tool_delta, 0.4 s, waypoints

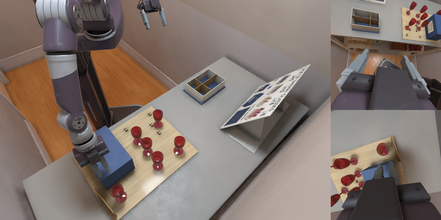R -210 662 248, 21 93 -30, -82 1 -57, 19. L -43 543 996, 30 73 -61, -83 -11 -54, 94. Base. Camera 845, 1 79 61, 100 -1 0

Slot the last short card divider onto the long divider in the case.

R481543525508501478500 L500501500500500500500 B500500500
